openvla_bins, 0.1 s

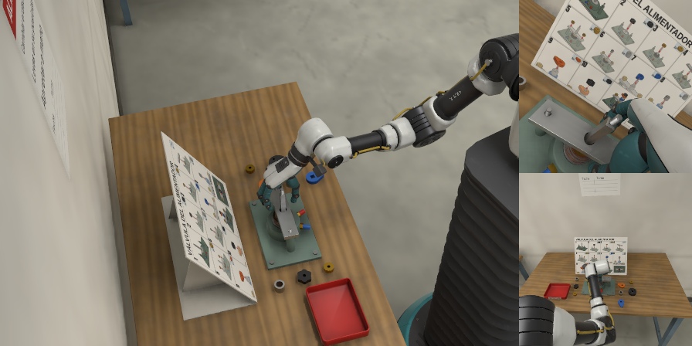R 58 77 1888, 7 72 69, -97 21 -11, 52, tips 15 13 125, 24 80 126, 7 80 126, -10 40 66, -21 39 60. Base. Camera 1562, -5 -67 -74

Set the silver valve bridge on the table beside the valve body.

128 129 128 128 128 128 138 128 128 128 128 128 128 128 128 128 128 128 128 128 128 128 128 128 128
